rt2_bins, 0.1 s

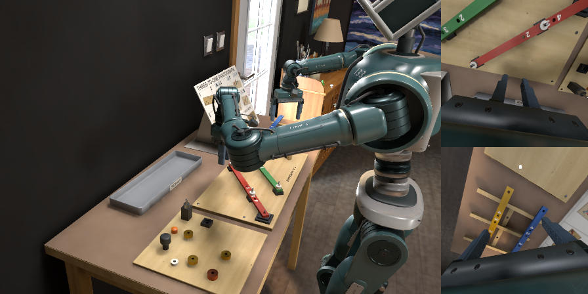R 389 -399 104, 1 0 -100, 76 65 1, 110. L 477 78 103, 1 0 -100, 2 100 0, 28. Base. Camera 102 1058 642, 33 -84 -43, -92 -39 4

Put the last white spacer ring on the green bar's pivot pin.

0 128 128 128 128 128 128 0 126 150 130 128 128 128 189 128 128 128
